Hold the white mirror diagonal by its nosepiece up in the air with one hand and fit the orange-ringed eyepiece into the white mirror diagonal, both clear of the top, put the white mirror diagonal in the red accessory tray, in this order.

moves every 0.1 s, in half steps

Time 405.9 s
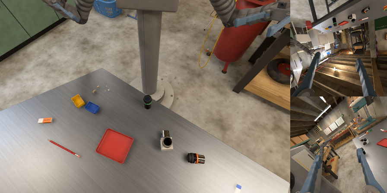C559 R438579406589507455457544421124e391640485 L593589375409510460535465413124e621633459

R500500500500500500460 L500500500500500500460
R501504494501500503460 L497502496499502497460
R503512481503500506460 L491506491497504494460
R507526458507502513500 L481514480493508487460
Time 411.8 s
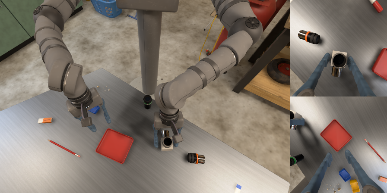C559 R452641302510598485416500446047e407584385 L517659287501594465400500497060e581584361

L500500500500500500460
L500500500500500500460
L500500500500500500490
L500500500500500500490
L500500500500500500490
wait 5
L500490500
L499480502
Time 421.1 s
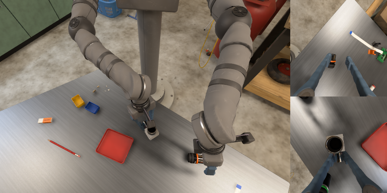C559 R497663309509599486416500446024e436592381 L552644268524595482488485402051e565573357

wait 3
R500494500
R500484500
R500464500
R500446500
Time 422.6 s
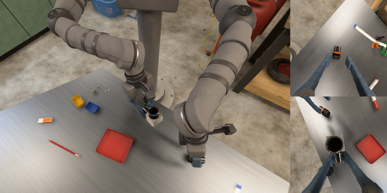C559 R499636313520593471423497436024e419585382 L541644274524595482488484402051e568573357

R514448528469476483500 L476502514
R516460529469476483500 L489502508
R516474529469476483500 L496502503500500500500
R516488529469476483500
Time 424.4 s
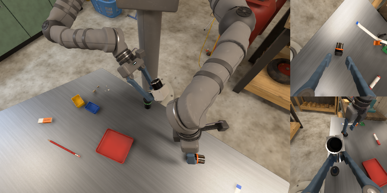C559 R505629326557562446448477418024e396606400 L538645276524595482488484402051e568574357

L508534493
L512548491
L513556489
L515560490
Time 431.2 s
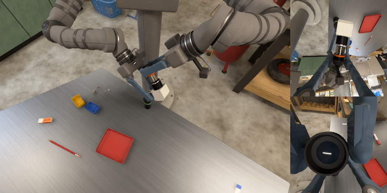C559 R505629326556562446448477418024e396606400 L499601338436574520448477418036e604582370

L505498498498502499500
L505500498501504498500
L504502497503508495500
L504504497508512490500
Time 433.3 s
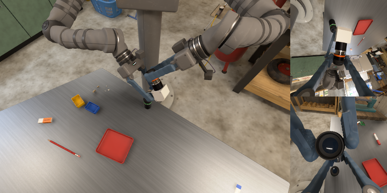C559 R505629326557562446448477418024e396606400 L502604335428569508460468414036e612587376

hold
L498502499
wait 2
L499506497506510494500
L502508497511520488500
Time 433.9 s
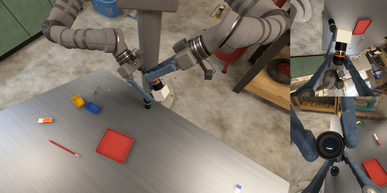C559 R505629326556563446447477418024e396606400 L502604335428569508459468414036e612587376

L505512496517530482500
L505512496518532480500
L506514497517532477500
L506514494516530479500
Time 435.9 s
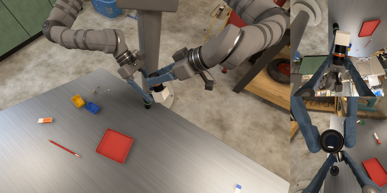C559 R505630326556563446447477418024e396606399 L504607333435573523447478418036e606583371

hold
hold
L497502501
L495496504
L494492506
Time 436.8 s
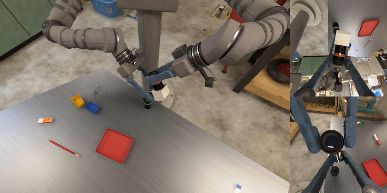C559 R505629326557562446448477418024e396606400 L503606334436574521447478418036e607582371

hold
hold
L497500501501502503513
hold
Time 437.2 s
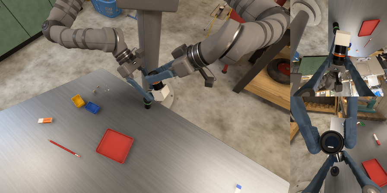C559 R505629326557562446447477418024e396606400 L503606334435573522447478418036e607582371

hold
hold
hold
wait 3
L505492498
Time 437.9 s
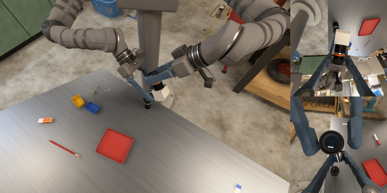C559 R505629326556562446448477418024e396606399 L503606334435573522447477418049e606583371

R498500499 L516482495
R490502492503500502500 L531464490
R477508483508502507500 L544450486
R456516464514502512500 L554438482
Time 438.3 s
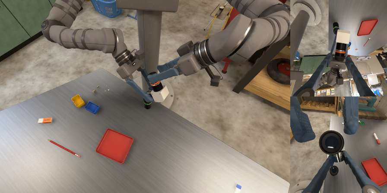C559 R504630325556564447448478418024e396605399 L507601333435573522447477418049e608580372

R433522447522504519500 L556438481
R413528434529504523500 L547446485
R402530425533504527500 L535460490
R395532421535504528500 L521478496
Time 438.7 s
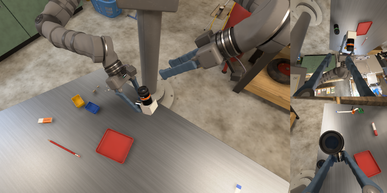C559 R491635315546578457448484416024e396596394 L516591330435573522447477418049e611574373

R393532420535504528500 L509490496
R393534420534506530500
R395532421534506530500
R402534425530506528500
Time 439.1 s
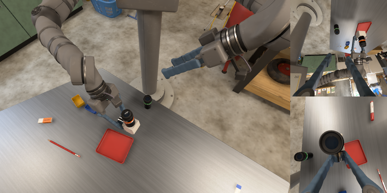C559 R473641301530592474449493414024e405584386 L517590329435573522447477418049e611573373

R412536433527504526500
R428544449521504521500
R448550462515504515500
R469548478508502511500
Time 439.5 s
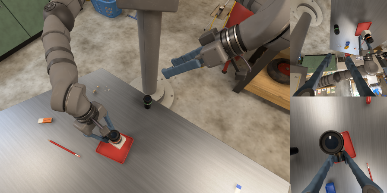C559 R460648292519597488447500415024e423578379 L517590329435573522447477418049e611573373

R485542490
R495528497
hold
hold
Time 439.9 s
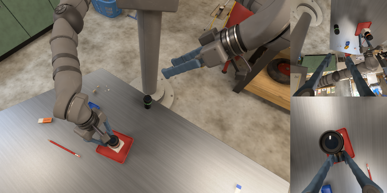C559 R458653290516598489447499415024e429580379 L517590329435573522447477418049e611573373

hold
R500506500499500497500
R501514498
R501524498500502496500
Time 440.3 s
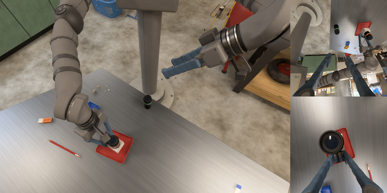C559 R458655290516598489447499415024e429581379 L517590329435573522447477418049e611573373

R503530499500502496500
R500532500
R500528500497500496500
R501518498
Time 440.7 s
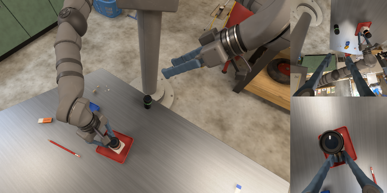C559 R458660290518598489447500415024e431583379 L517590329435573522447477418049e611573373

R501512498498500499512
R501506498500500500500
hold
hold
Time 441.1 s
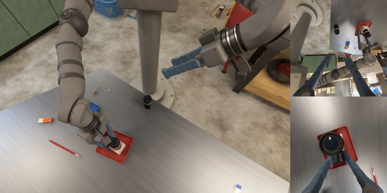C559 R458661290519598488447500415034e432584379 L517590329435573522447477418049e611573373

hold
hold
hold
hold
R497494501500500500514
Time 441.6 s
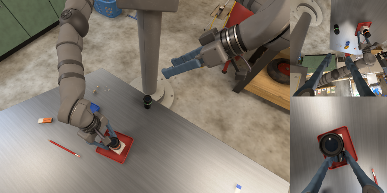C559 R458661290519598488447500415036e432584379 L517590329435573522447477418049e611573373

R496482503
R494462503
R490442506
R486420508
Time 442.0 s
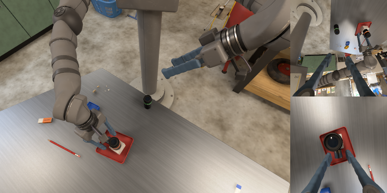C559 R457655291518598488447500415050e427582379 L517590329435573522447477418049e611573373

R485400510
R484392512
R485394510
R486414508e476460503
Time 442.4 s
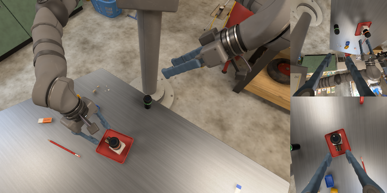C559 R454637292518598488447500415050e418573380 L517590329435573522447477418049e611573373

R490438506
R495466504
hold
hold
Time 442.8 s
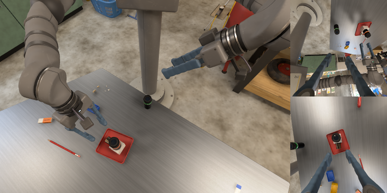C559 R453631293519598488447500415050e416569380 L517590329435573522447477418049e611573373

hold
hold
hold
hold
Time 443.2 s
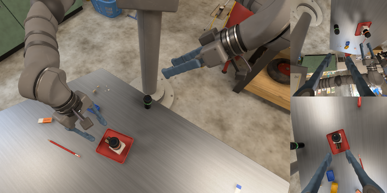C559 R453631293519598488447500415050e416569380 L517590329435573522447477418049e611573373

hold
hold
hold
hold
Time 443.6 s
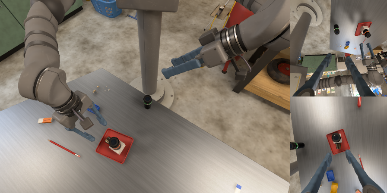C559 R453631293519598488447500415050e416569380 L517590329435573522447477418049e611573373

done
